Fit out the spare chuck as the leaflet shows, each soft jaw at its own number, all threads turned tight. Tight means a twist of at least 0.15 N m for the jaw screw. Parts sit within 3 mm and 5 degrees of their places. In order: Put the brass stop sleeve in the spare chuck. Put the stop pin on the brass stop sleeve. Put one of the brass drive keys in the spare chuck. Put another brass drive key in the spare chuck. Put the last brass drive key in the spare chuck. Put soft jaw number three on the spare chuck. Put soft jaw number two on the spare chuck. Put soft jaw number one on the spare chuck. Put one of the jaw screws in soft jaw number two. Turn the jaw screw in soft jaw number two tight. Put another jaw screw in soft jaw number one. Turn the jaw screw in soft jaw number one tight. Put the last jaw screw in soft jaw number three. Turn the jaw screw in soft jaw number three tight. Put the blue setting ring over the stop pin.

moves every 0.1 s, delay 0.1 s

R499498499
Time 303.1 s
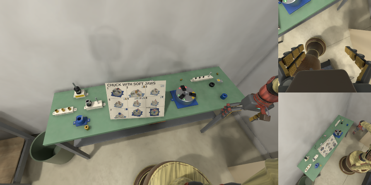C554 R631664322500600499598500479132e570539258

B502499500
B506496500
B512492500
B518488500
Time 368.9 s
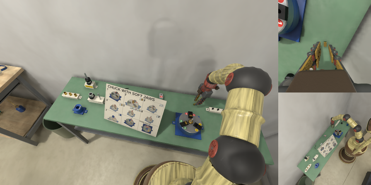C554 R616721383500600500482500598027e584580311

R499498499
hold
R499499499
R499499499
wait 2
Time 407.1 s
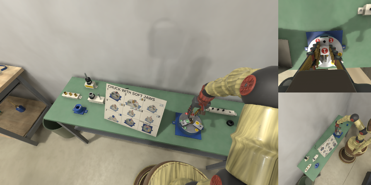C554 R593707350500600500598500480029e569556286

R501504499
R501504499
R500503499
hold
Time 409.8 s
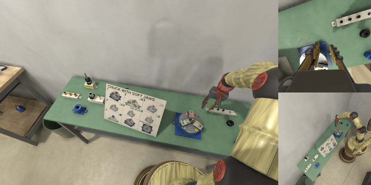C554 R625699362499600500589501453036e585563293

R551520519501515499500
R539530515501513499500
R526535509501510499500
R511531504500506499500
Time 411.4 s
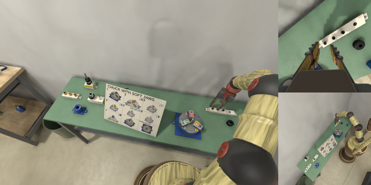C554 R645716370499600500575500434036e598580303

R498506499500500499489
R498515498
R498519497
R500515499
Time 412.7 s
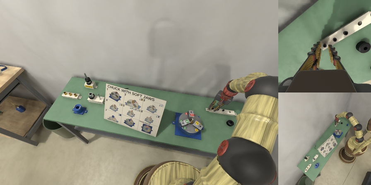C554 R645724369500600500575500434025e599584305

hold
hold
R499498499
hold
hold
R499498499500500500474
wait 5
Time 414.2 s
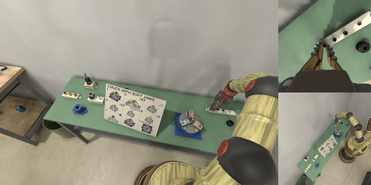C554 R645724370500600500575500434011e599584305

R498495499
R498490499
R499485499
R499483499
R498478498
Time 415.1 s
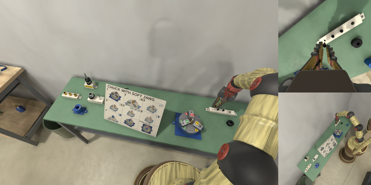C554 R643707368500600500575500434011e593571298

R462447479499498501500
R452460474499498501500
R445473471499498501500
R441486469499498501500
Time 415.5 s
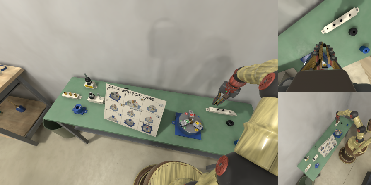C554 R628689361501600501577500436011e580556286

R439494468499498501500
R438498467499498501500
R439499467
R439502466499498501500
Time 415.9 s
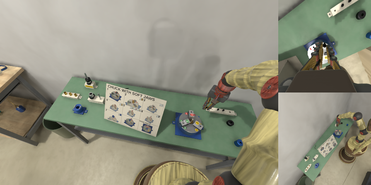C554 R605686349501600501579499438011e567548274

R439505466
R443513469499498502500
R449520473
R462526479
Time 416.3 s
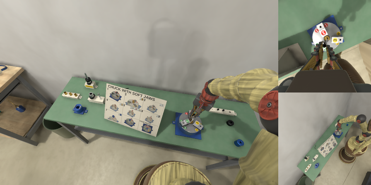C554 R582690337501600500580499440011e559545267

R479526487500499501500
R492520494
R499510497
hold
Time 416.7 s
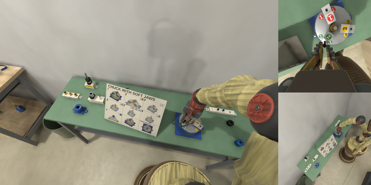C554 R574699333500600500581500441011e558547270

hold
hold
hold
hold
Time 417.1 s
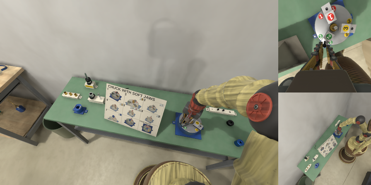C554 R574699332500600500581500441011e558547270

R501500500
R502500499
hold
hold
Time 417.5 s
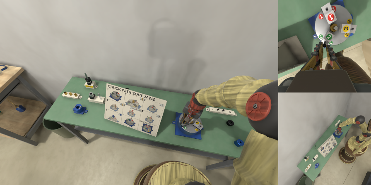C554 R574700332500600500581500441011e558547270

R501498499
hold
hold
R501500499
R501502499
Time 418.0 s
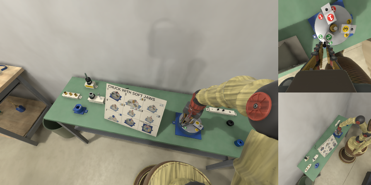C554 R574700333500600500581500441011e558547270

R501503498
R501502499
R501500499
R502500499
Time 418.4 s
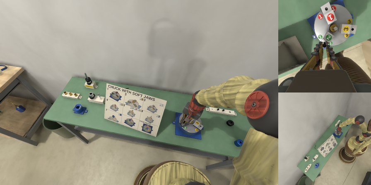C554 R574701332500600500581500441011e558548271

R501501499
R500503499
R500504499
R501505498
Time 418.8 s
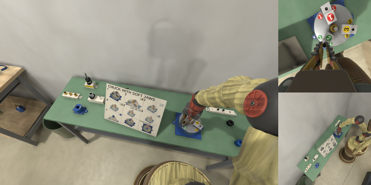C554 R574703333500600500581500441011e559549272

R501505498
R501504498
R500504499
R500504499
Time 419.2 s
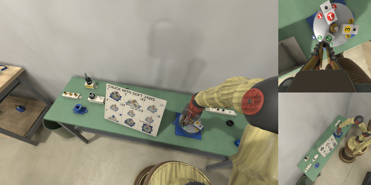C554 R574705332500600500581500441011e559550274

hold
R501499499
hold
hold
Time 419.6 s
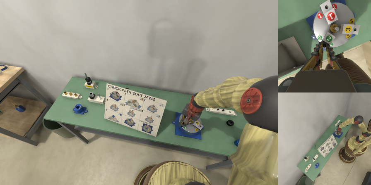C554 R574705332500600500581500441011e559550274

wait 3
R501499499500500500540
R501499499500500500540
R501499499500500500540
R501499499500500500540
R501499499500500500540
R501499498500500500540
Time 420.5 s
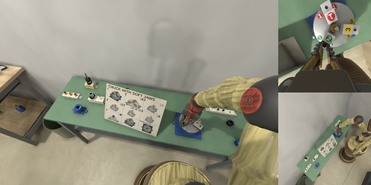C554 R574705333500600500581500441017e559550274

R500498498501500500536
hold
hold
hold
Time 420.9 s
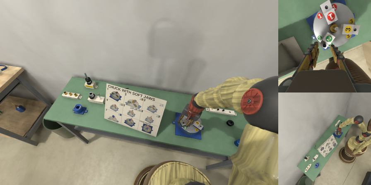C554 R574705332500600500581500441051e559550274

hold
hold
R502499497500499500500
R505501488500495500500
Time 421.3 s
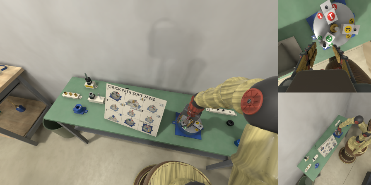C554 R574705332500600500581500441057e559550273

R508503480500492500500
R510502480500493500500
R512499490
R513498504
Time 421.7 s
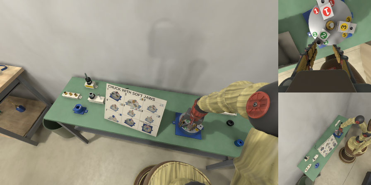C554 R578706326500600501585501448059e561549271

R514498516
R518498522
R518498521
R508498516
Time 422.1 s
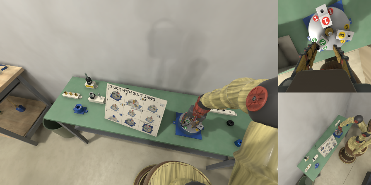C554 R583706333499600500586501448060e564551276

R497498506
R484498484
R478498468
R488498470
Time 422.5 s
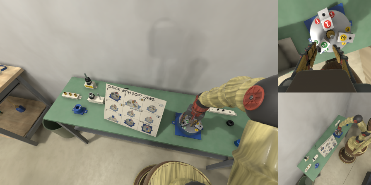C554 R577706329500600500585500448057e560550272

R503498485
R513499505
R516500518
R519499523
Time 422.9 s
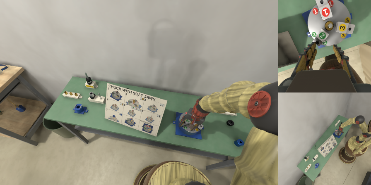C554 R581706329499600500586501449059e563550274

R518499521
R508498515
R496498504500501499507
R484498484500500499500
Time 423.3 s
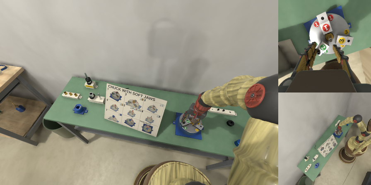C554 R582706335500600500585500448057e563551276

R479499469
R489499471
R503498485
R513499505
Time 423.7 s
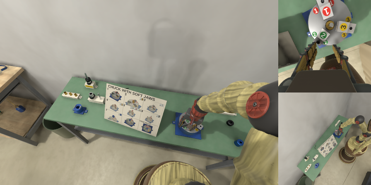C554 R578706327500600501585500448059e561549272

R516499517
R519499523
R518498521
R508498515
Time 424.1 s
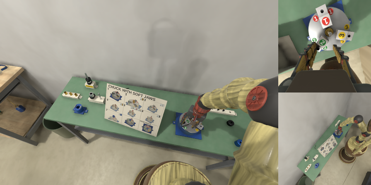C554 R583706333499600500586501448060e564551276

R497498505
R484498484
R479499469
R488499470
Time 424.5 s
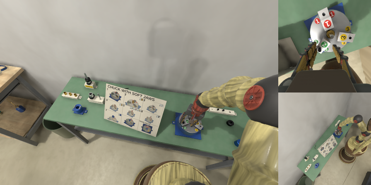C554 R577706329500600500585500448057e560550272

R503498485
R513499506
R516499518
R520499525
